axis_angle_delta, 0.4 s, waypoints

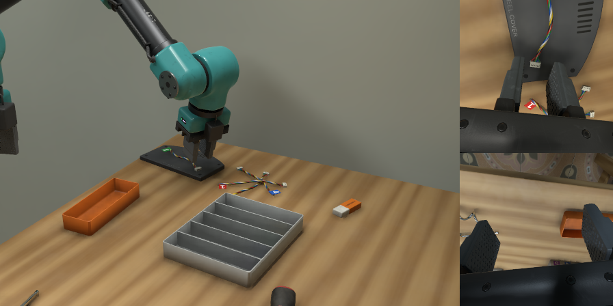R 425 -194 969, 0 0 -100, 0 100 0, 94. L 697 114 873, -18 17 -97, 71 71 -1, 28. Camera 918 -955 1352, -13 91 -40, 99 15 2

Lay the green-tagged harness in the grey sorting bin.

left position: -0.7 0.8 -2.6; rotation: -0.02 -0.02 1.00 1.9
